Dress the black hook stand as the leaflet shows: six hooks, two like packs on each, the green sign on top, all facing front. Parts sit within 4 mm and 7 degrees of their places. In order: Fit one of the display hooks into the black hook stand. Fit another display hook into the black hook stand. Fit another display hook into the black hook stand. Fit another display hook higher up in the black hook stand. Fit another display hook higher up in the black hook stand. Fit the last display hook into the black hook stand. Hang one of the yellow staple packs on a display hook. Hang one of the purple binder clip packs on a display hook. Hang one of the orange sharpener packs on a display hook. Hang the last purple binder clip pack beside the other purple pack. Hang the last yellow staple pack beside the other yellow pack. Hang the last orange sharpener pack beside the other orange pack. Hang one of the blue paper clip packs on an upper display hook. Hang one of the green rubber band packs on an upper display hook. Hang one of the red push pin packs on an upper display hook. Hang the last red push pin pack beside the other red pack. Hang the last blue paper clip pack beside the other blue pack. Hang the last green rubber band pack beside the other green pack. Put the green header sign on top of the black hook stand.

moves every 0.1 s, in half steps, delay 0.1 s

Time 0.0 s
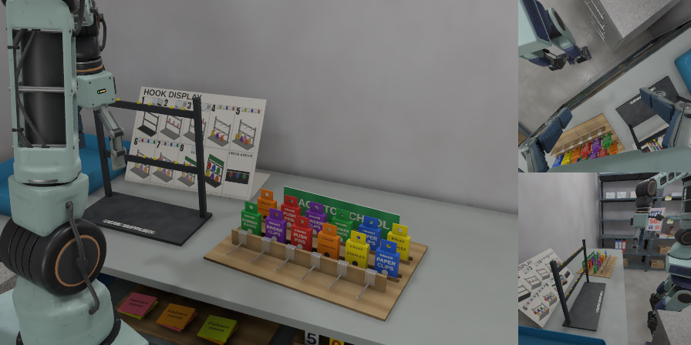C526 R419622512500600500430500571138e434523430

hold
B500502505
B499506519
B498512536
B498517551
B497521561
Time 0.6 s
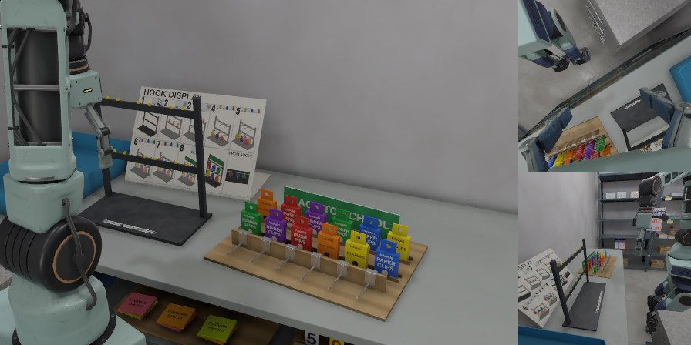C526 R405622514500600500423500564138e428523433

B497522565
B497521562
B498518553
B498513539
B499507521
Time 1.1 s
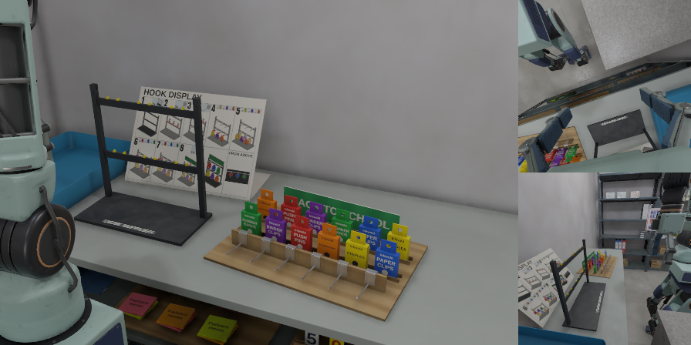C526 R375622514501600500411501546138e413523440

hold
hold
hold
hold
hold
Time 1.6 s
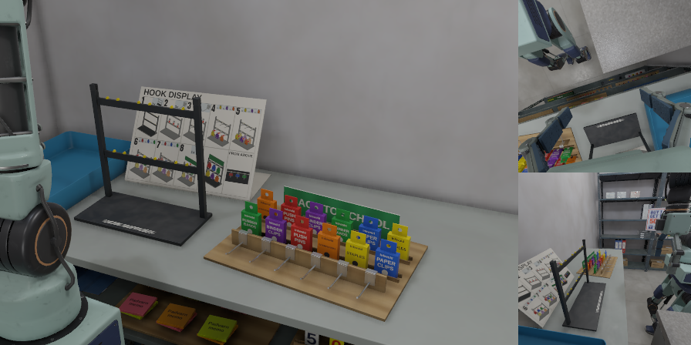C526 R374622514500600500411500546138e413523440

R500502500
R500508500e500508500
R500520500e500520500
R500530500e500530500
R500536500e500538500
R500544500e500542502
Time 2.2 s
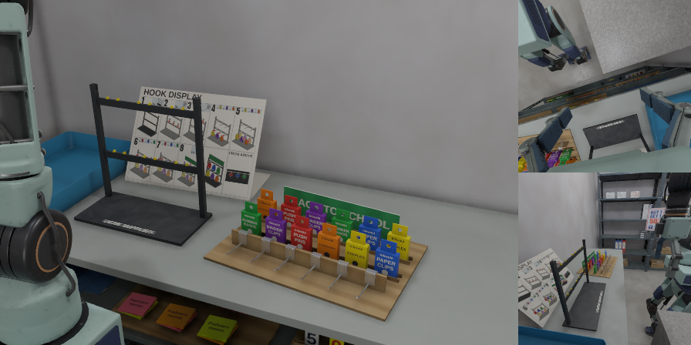C526 R374627514500600500411500546138e413529440

R500552500e501544504
R500550500e501542504
R500544500e500540500
R500540500e500540498
R500540500e500542498
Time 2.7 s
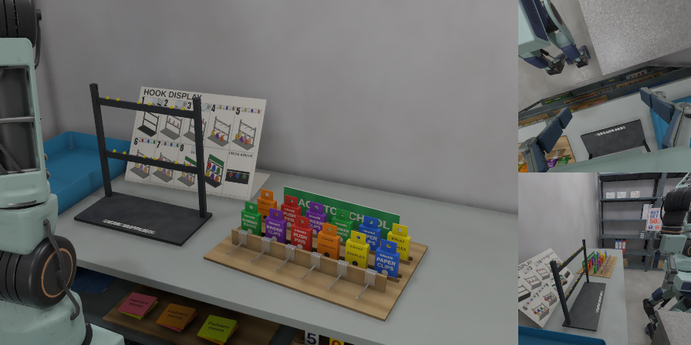C526 R374640514500600500411500546138e413541441

R500540500e500542500
R500540500e500542500
R500542500e500542500
R500544500e500542500
R500542500e500542498
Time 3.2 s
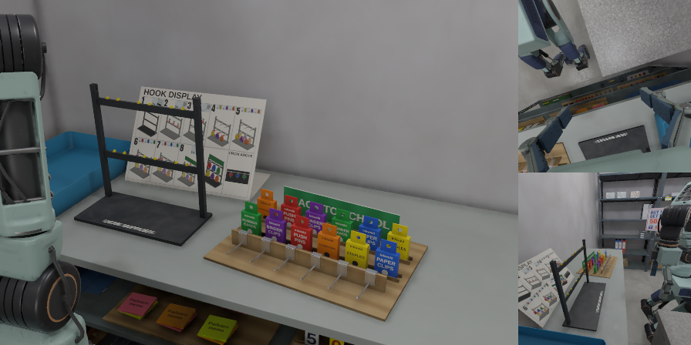C526 R373651514500600500411500546138e413552441

R500540500e500542498
R500540500e500542500
R502542500e500542500
R500542500e500542500
R500540500e500540500
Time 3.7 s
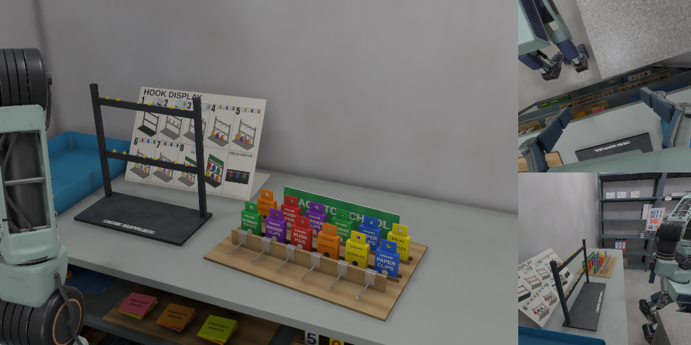C526 R374663514500600500411500546138e413564441

R500538500e500540500
R500540500e500540500
R500540500e500540500
R500540500e500540500
R500540500e500540500
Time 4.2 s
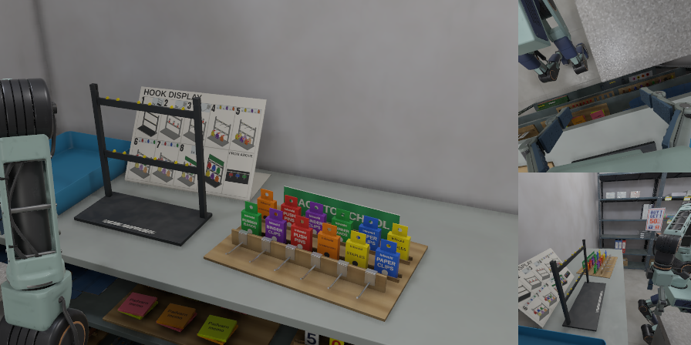C526 R374674514500600500411500546138e413575441

R500536500e500540498
R500528500e499540494
R500516500e499528494
R500508500
hold
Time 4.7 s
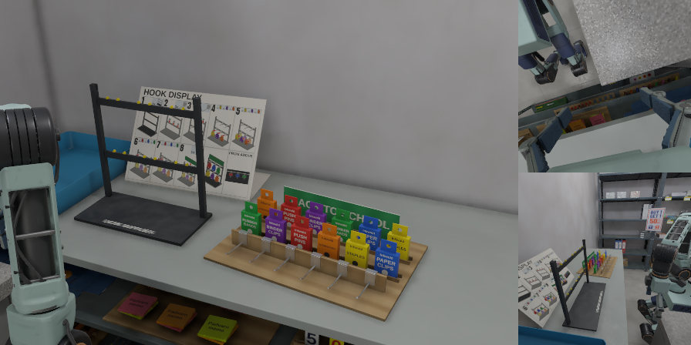C526 R374681514500600500411500546138e413583440

R500502500
hold
hold
R510500499500500500460
R525498500500500500460
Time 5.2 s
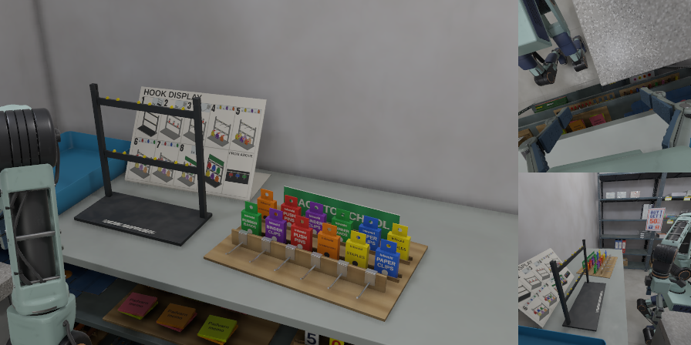C526 R374681514500600500411500546137e413582439

R548496502496500501460
R569496505494500501460
R589498508491500504460
R602500511489502505460
R607502514490502502460
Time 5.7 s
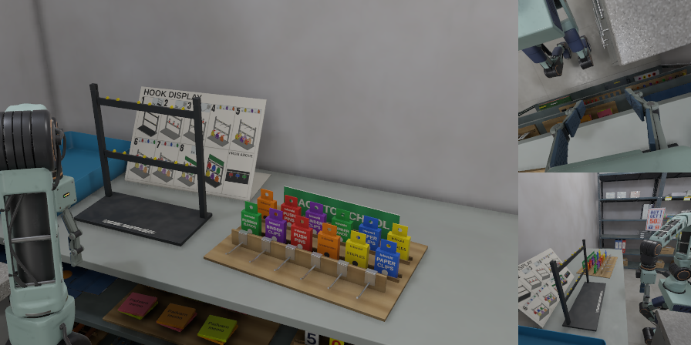C526 R394680515497600494411500546074e415582438

R609502513496502499460
R609502513499502496464
R609504513503502495500
R606504512507502494500
R608500510510502491500
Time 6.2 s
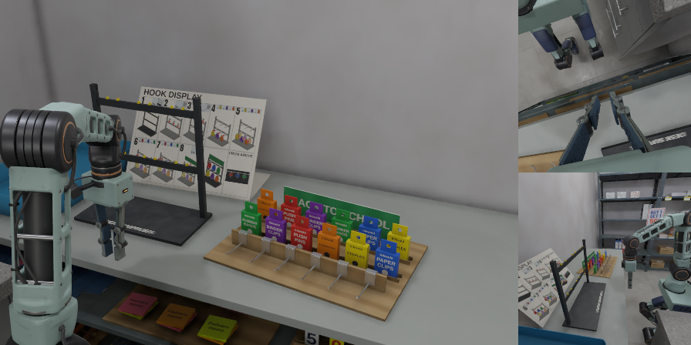C526 R424681519499600494412502547024e420583439

R609500507512502491500
R607500506513502493500
R606500504512502491500
R608500503514502490500
R610500501516502490500
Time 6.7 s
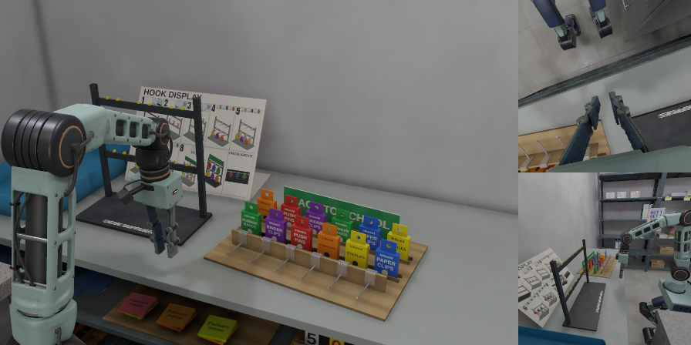C526 R453681520505600505413502549024e423582437

R611498498518502489500
R609498497520502489500
R609498497520502489500
R602500496522502488500
R596504496522502488500
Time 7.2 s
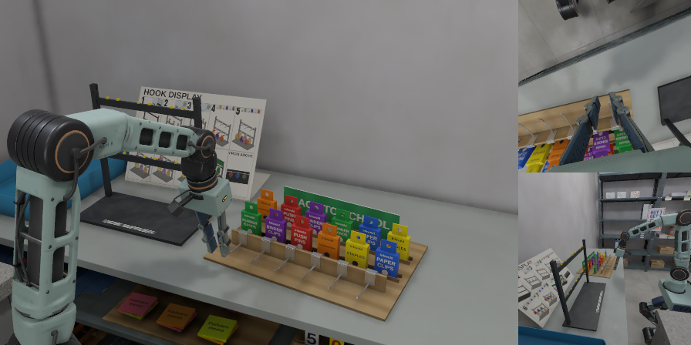C526 R483681519514596522414501551024e426583435

R574512498518502491500
R548518502513500493500
R524516506
R509512504503500497500
R503508503
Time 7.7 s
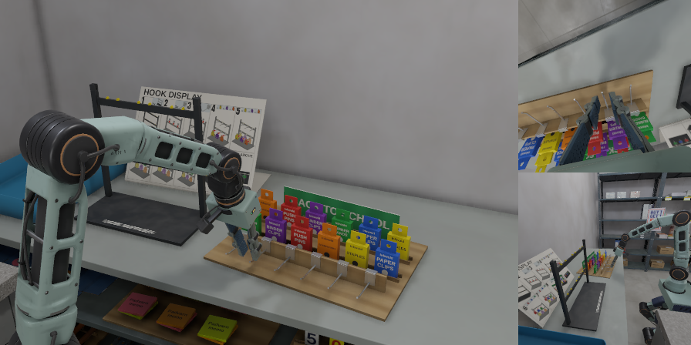C526 R495685520519593532414500551024e430583436

hold
hold
hold
R503510503
R508518506
R510524508
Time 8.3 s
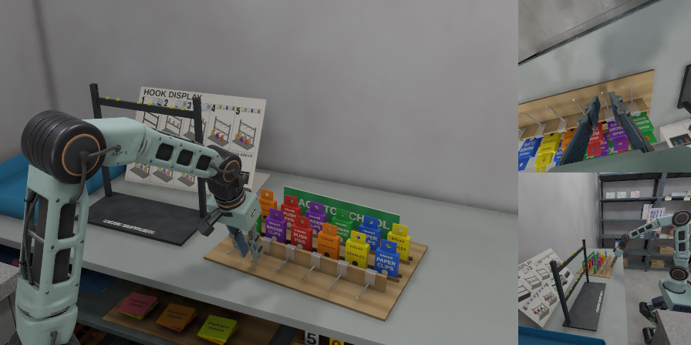C526 R496686520519593532414500551024e431584437

R508522508
R506518507
R503512503
R500506502
hold
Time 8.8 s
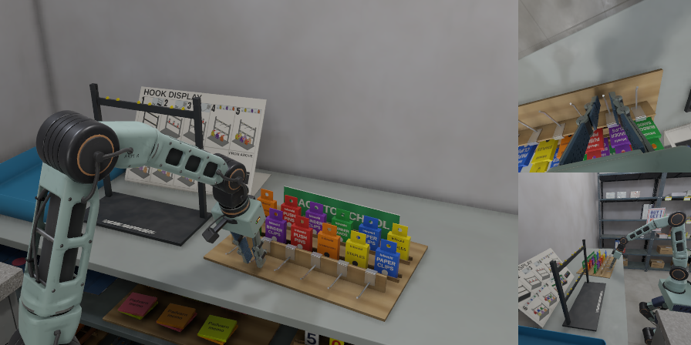C526 R497691522519593532414500551024e434585439

hold
R500500500500502500476
hold
hold
hold
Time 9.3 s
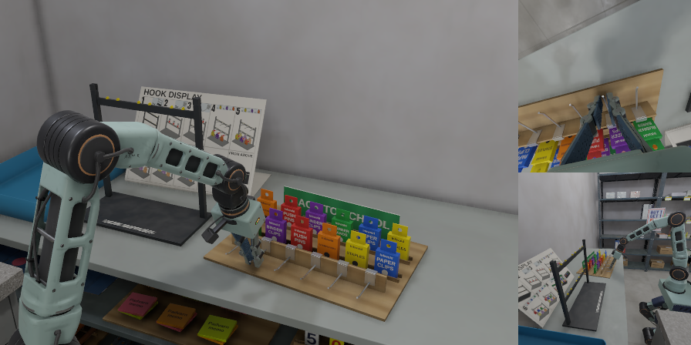C526 R497691522520593532415500552003e434585439

hold
hold
hold
hold
R500490500
R500478500
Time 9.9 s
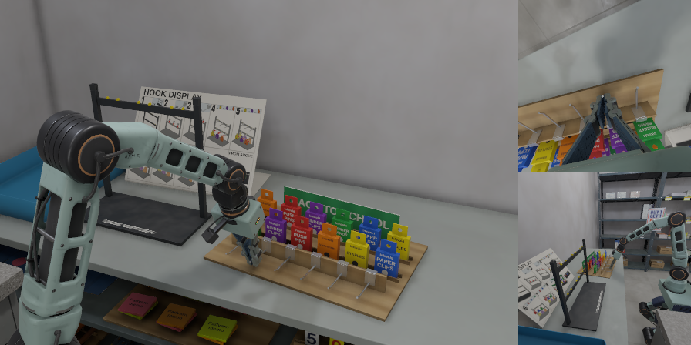C526 R497690522520593532414500552003e434585439

R498468500
R495464503
R480460511500498500500
R462462522498498500500
R439466536495500503500
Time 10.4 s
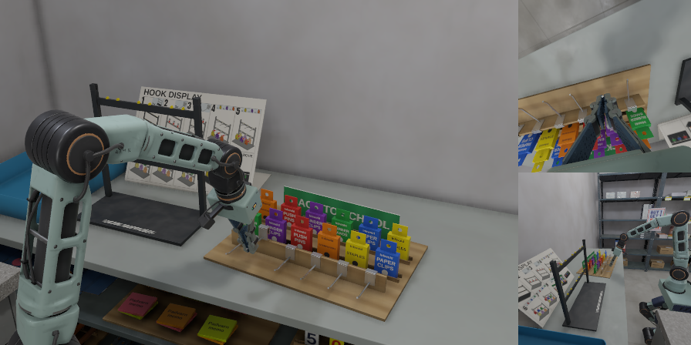C526 R493681525519593532414500551003e429583437

R423470547491498504500
R416474550487498505500
R412476551482498509500e515510533
R410476552480496511500
R412478551480496511500
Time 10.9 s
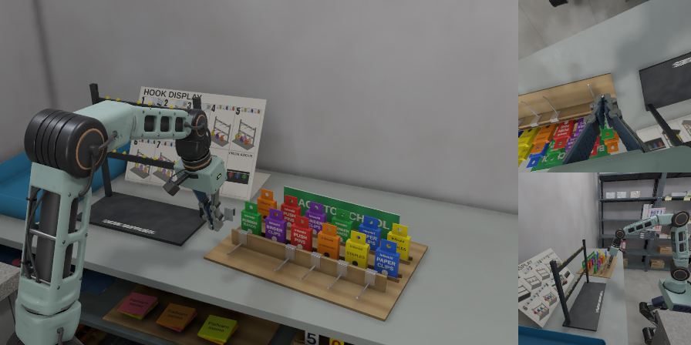C526 R470673538513597519413502550003e430585444

R408478552482496511500
R408480552485496508500
R410478552491494506500
R410478552
R410478552504496501500
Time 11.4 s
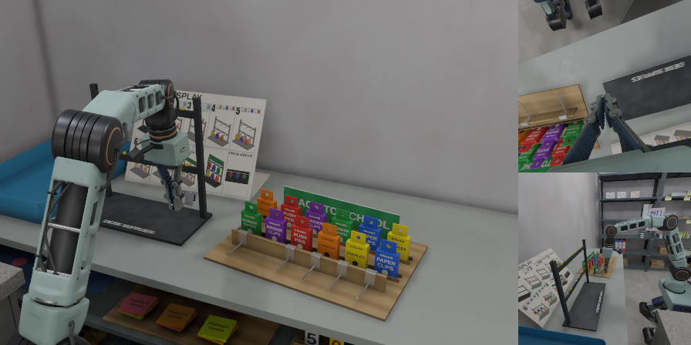C526 R446667552507599508411502546003e431591459

R409478554510496498500
R411478556517496494500
R411478556521496493500
R411476554523496492500
R411478554523496492500
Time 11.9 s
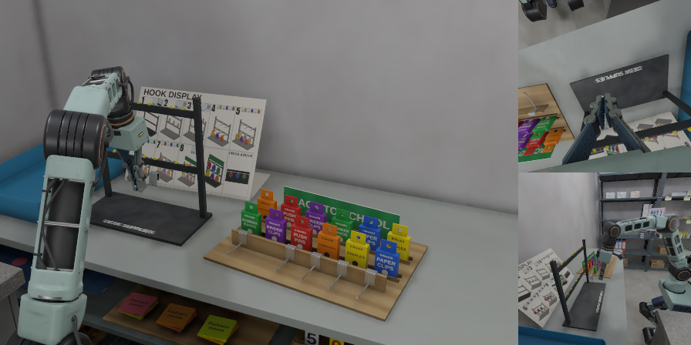C526 R421661567512597522410501543003e423591464

R413478555519496493500
R415478557515496494500
R422484557510498498500
R430486555508500498500
R448492548
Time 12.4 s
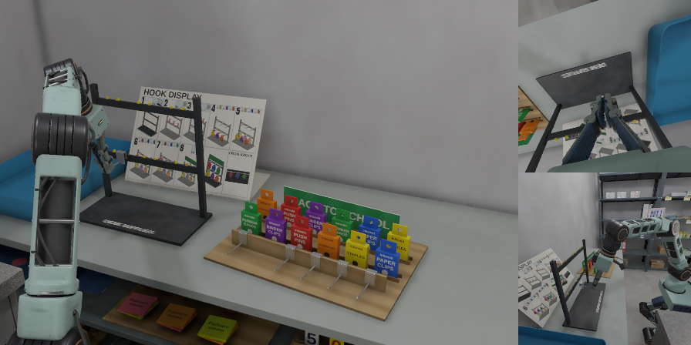C526 R399656582516593533409501542003e413597474

R471498539
R492502527
R500502515
R501500506
R501500504
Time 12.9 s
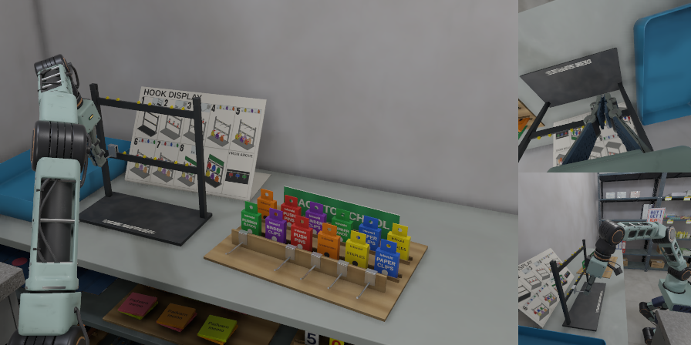C526 R395656588516593534409500542003e410603481

hold
hold
hold
R504502507497498497500
R506504517494498493500
R508508523494500493500
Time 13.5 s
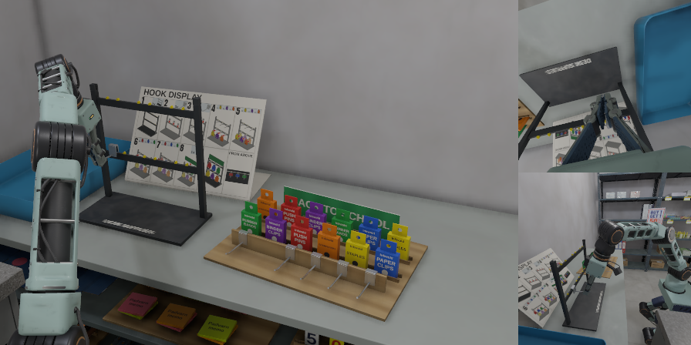C526 R396656590517593533409502541003e409606484

R509506520497502495500
R508506516
R505508513
R504512507
R500514502
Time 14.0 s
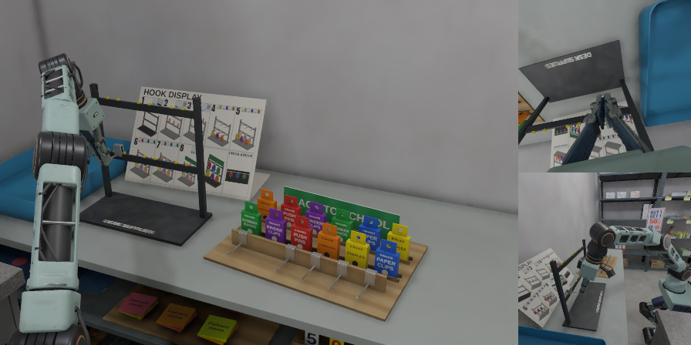C526 R398659594520593530409506541003e407611490

R502520501
R502522500
R502518500
R500512500
hold
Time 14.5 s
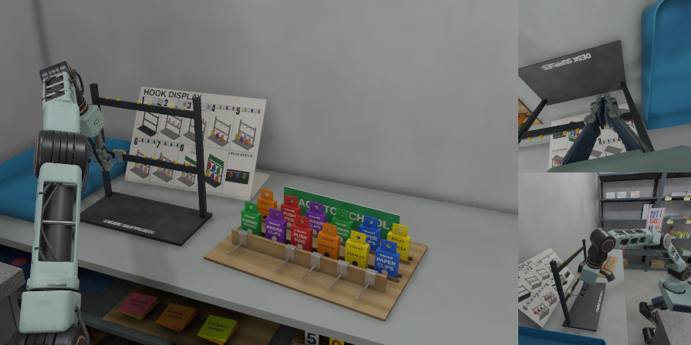C526 R398663594520593531409506542003e408610488

R500502502
hold
hold
R500502502500500500518
hold
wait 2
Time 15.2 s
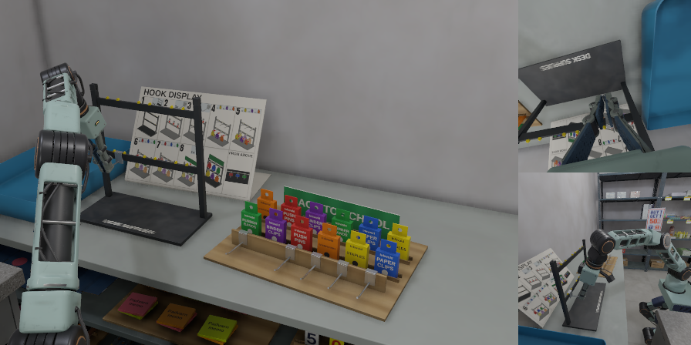C526 R398664594520593531409506542018e408610488

hold
hold
R497494497
R497484495
R497470486
R501460479
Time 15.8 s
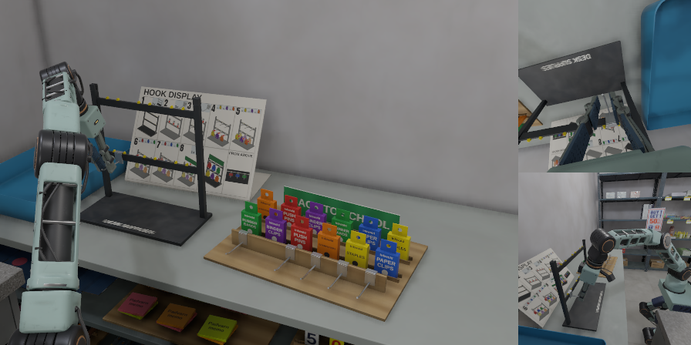C526 R398661593520593531409506542024e408609487

R516460467502500500500e522464463
R538474455506500499500e538444439
R562492445e544436423
R577508439502502500500e542442421
R588518440500504502500
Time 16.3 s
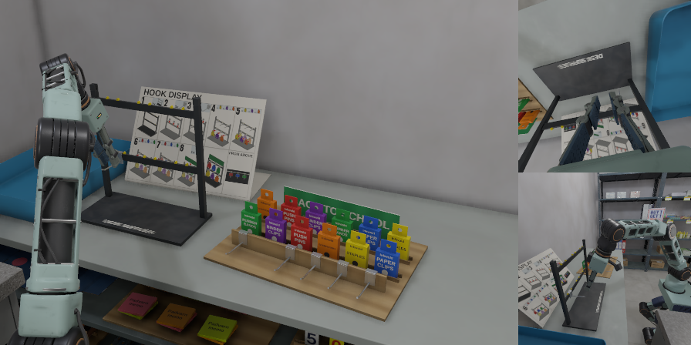C526 R407655582521592534409505542024e417595471

R590524440499504502500
R588526442497504503500
R591528444499504502500
R591526444499506502500
R589528444499506502500
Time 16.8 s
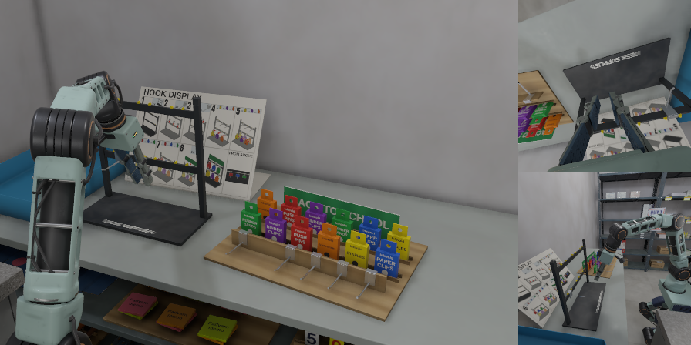C526 R432662566520592533411503545024e423587454

R589530446499504502500
R591530446500504502500
R589528446500504502500
R589528446500506502500
R591530446
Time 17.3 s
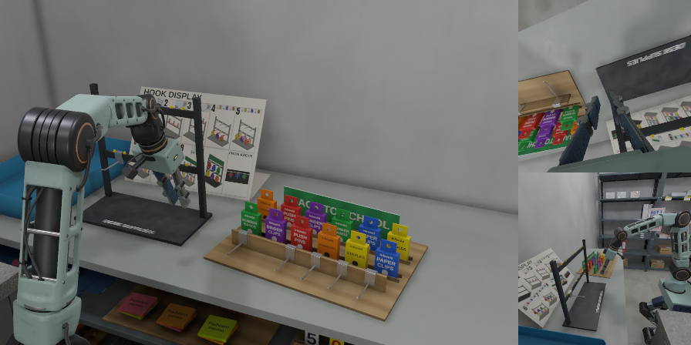C526 R457670551519592533413501549024e425584443

R589532446500504502500
R588534449
R583534454498502500500
R573536463
R552534476
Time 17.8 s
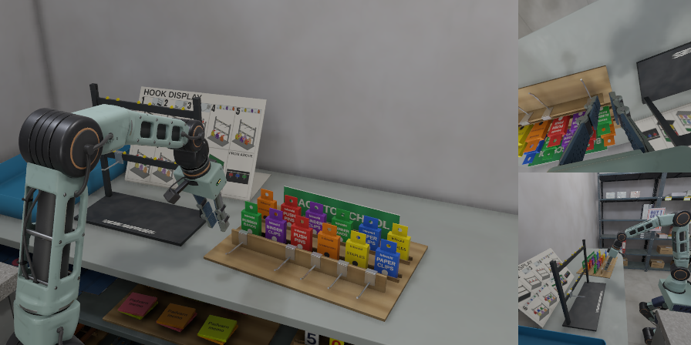C526 R480678538519593532414500551024e429584441

R530528488
R514518498
R505510503
R502504501
R500502502
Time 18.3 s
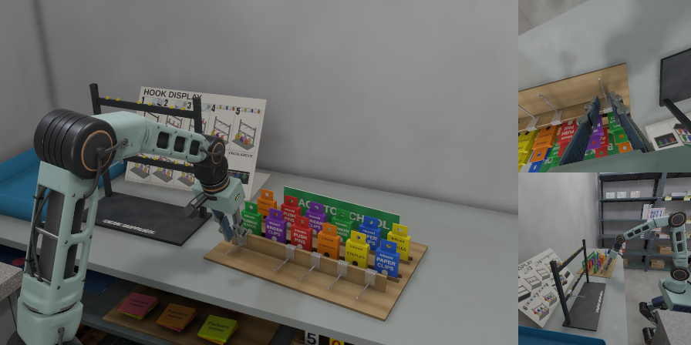C526 R486684536519593532414500551024e432585442

hold
hold
hold
R501508504
R504518507
R507526511500502500500
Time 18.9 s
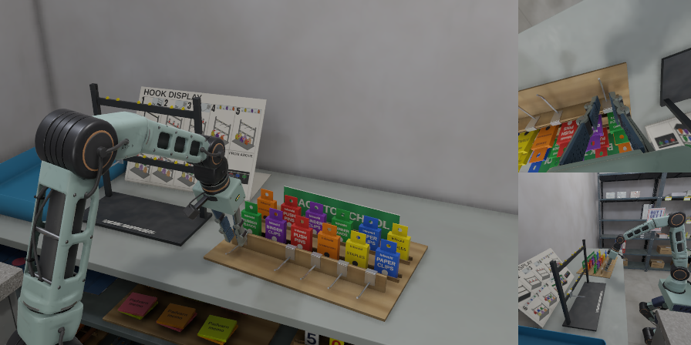C526 R486686536519593532414500551024e433585444

R505528511
R504520509
R503514503
R502506501
hold
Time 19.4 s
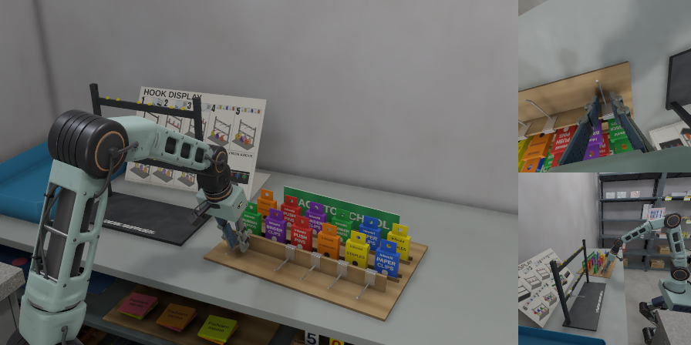C526 R488691538519593532414500552024e435587447

hold
R500500500500500500476
hold
hold
hold
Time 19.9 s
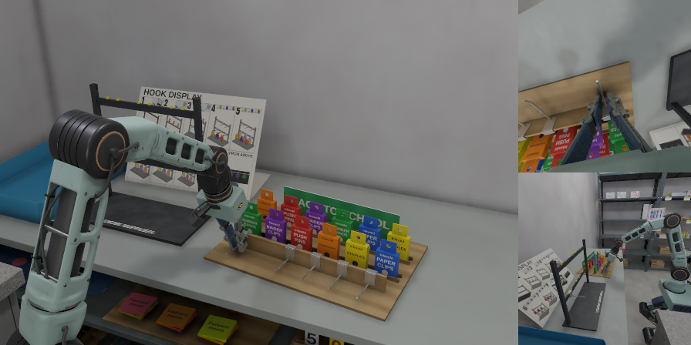C526 R488691538519593532414500552003e435587447

hold
hold
hold
hold
R500490500
R500478500
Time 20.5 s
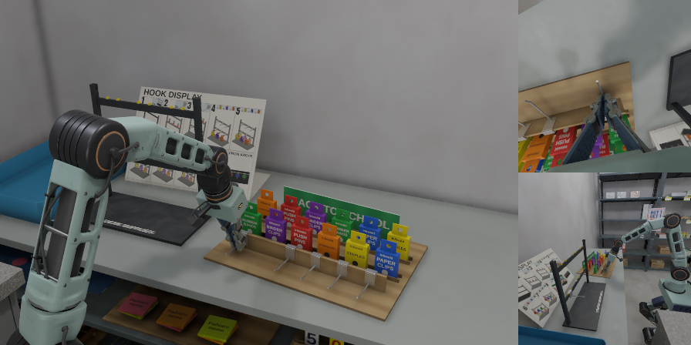C526 R488691538519593532414500552002e435587446

R500468500
R496464501
R484462508
R470460520
R449458534498498500500
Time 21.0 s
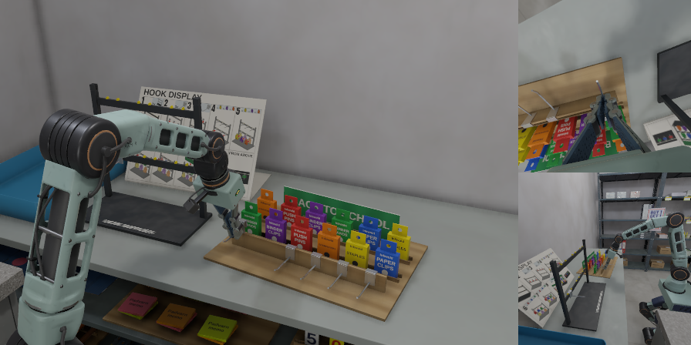C526 R484681541519593532414500552002e432585444

R431462545495496503500
R420464551491496504500
R417468554487496507500
R417468554489494507500e509518543
R419468554491494504500
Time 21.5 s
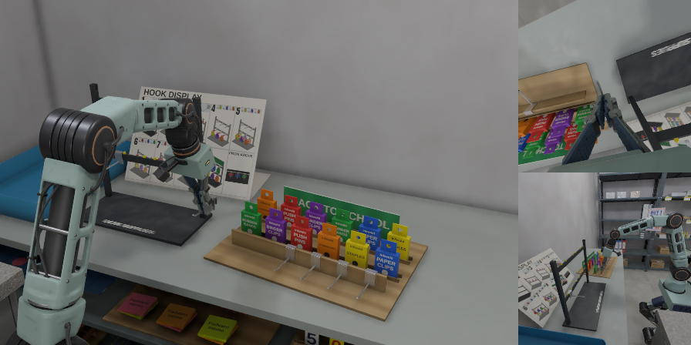C526 R464671554514596524412501548002e431588453

R419468554497494503500
R415470557502494501500
R417470554510494498500
R417468556513494495500
R420468558513494495500
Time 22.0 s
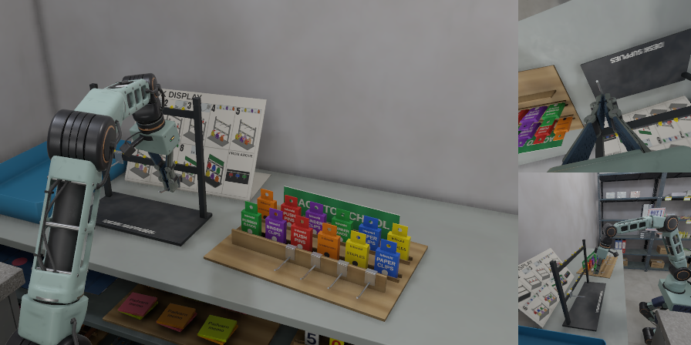C526 R441662569514595528410501544002e427591461

R420470560512496497500
R428474558508496498500
R437476553
R461488547
R479498540
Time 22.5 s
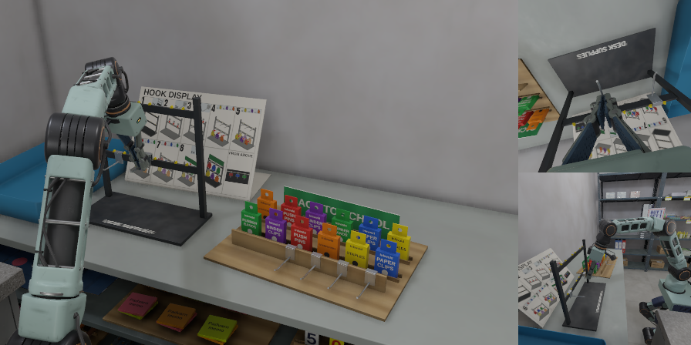C526 R423656584515593533409500541002e422597473

R494502526
R502502514
hold
R501500504
hold
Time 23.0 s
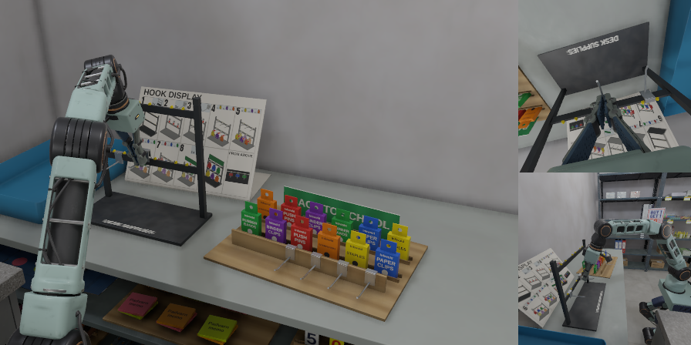C526 R423656588515593534409500541002e421600477

hold
hold
R501504506
R505506511
R506508515
R506506515
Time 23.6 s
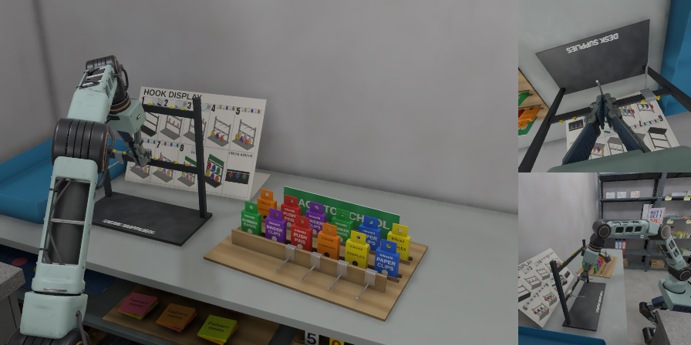C526 R424657590515593533409500541002e421602479

R505506513502500500500
R504510509
R503512503
R502516501
R502520501
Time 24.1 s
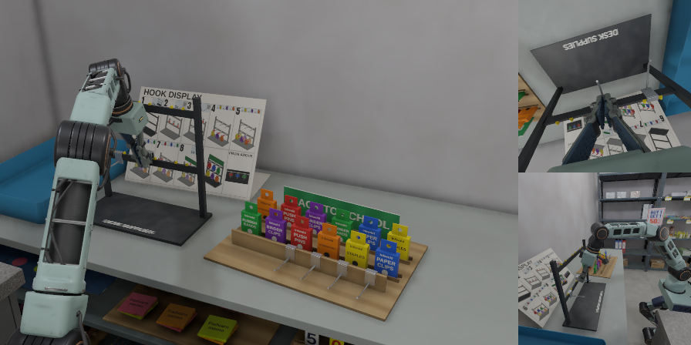C526 R424660592515593534409500541002e422602480

R502522501
R502516501
R502512501
hold
hold
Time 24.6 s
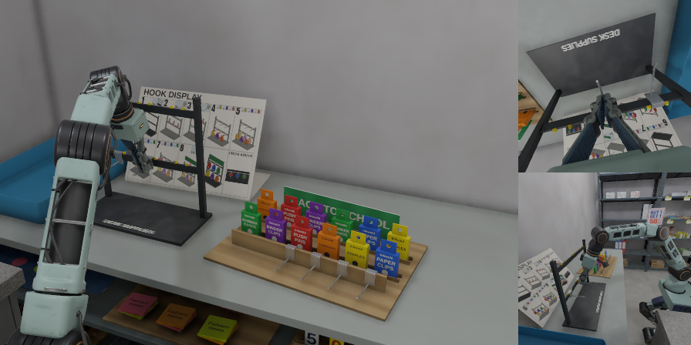C526 R424664591515593534409500541002e422602480

hold
R500502502500502500518
hold
R500502500
hold
hold
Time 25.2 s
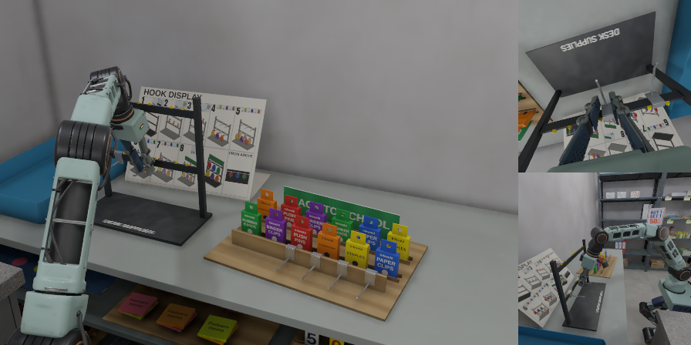C526 R425664592516593534409500542024e422602480

hold
R500494498
R499486494
R499474488
R503464479
R520464466
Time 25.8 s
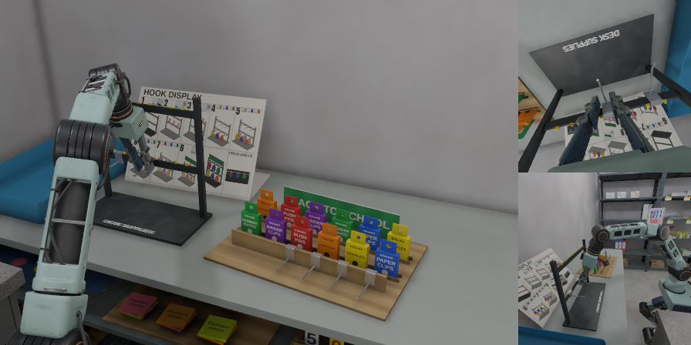C526 R424660590516593534409500542024e422600477

R543476452
R566492442
R576504435500502500500
R580512434
R581518436498504500500
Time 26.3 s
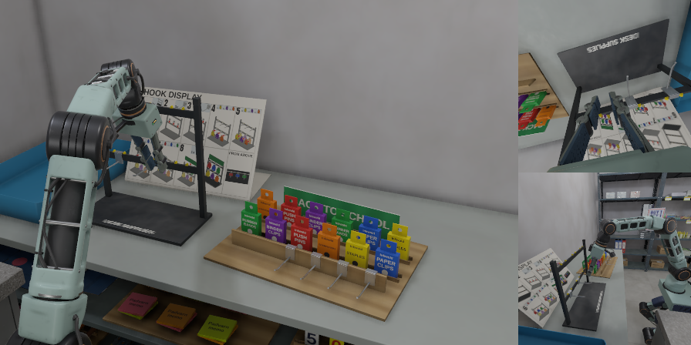C526 R439657575516592535410500543024e426591461

R583522435498504500500
R583524435500504500500
R581522436500504500500
R581524436498504499500
R583526435498504499500
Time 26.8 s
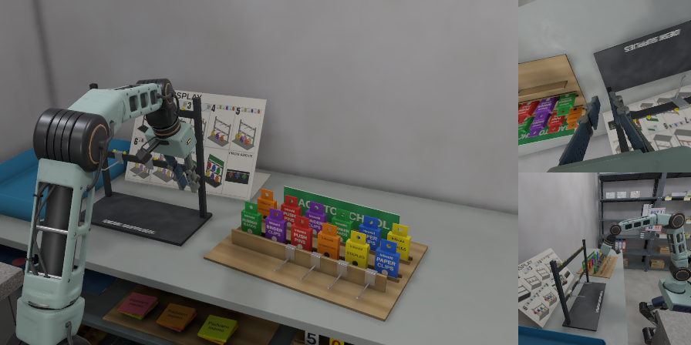C526 R462662558517592534411499545024e428586448

R581524436500504500500
R581524436500506500500
R581524438
R583528437498504500500
R583528435500504500500e520498482
